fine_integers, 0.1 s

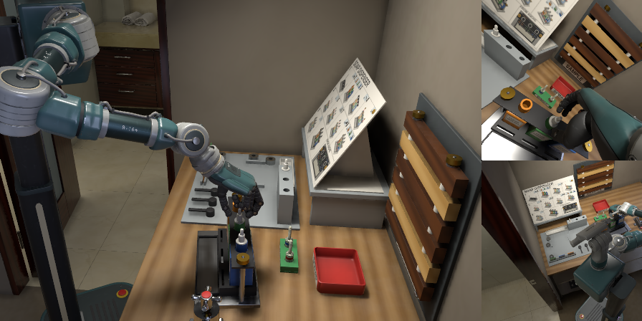R 322 -550 170, 2 -1 -100, 92 -39 3, 30, tips 15 24 124, 23 69 125, 7 69 125, -10 39 64, -21 38 58. Base. Camera -57 -1293 750, 40 78 -47, 89 -45 2
32236,-55030,17043,26048,17185,239,2987,1521,2443,12412,2339,6917,12525,655,6944,12502,-973,3925,6396,-2116,3799,5811,0,0,0

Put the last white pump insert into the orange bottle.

32651,-54613,19991,25822,17539,257,3028,1550,2405,12410,2328,6958,12524,653,6981,12500,-975,3914,6468,-2078,3805,5814,-5,-11,0
